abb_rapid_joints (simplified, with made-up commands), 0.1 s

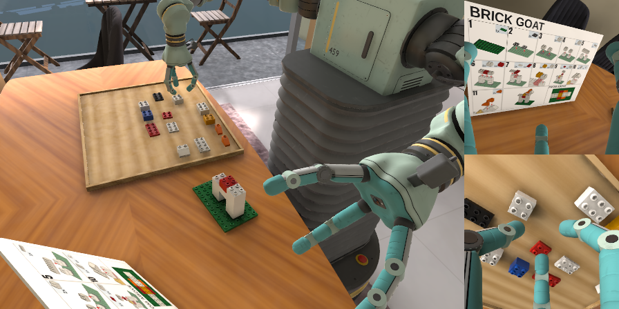R joints 82 71 -90 113 -126 100 99, 413 -391 827, 0 1 -100, -3 100 1, 45, tips 0 -30 146, 27 15 146, -26 16 146. L joints -37 98 37 130 -162 53 24, 538 397 1050, 92 -2 -39, 30 -57 76, 142, tips 0 82 147, 71 -41 147, -71 -41 147. Torso joints 290. Base. Camera 718 524 1345, -38 -66 -65, -88 47 4
T_ROB_R: MoveAbsJ [81.7,71.2,-90.3,112.5,-126.2,100.1,98.8], v10, fine, tool0;
T_ROB_R: g_MoveTo 44.8;
T_ROB_R: Set_thumb [0.0,-29.8,146.0];
T_ROB_R: Set_index [26.7,15.5,146.4];
T_ROB_R: Set_middle [-26.2,15.5,146.2];
T_ROB_L: MoveAbsJ [-37.3,97.5,37.5,130.2,-161.5,53.4,23.9], v10, fine, tool0;
T_ROB_L: g_MoveTo 142.1;
T_ROB_L: Set_thumb [0.0,82.0,146.6];
T_ROB_L: Set_index [71.1,-41.0,146.5];
T_ROB_L: Set_middle [-71.1,-41.0,146.5];
Set_torso [289.8];
Set_base [0.0,0.0,0.0];

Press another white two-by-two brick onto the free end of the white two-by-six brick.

T_ROB_R: MoveAbsJ [80.2,74.0,-90.8,109.7,-125.9,97.7,94.7], v200, fine, tool0;
T_ROB_R: g_MoveTo 44.4;
T_ROB_R: Set_thumb [0.0,-30.1,146.0];
T_ROB_R: Set_index [26.8,15.6,146.4];
T_ROB_R: Set_middle [-26.0,15.5,146.2];
Set_base [0.0,0.2,0.0];
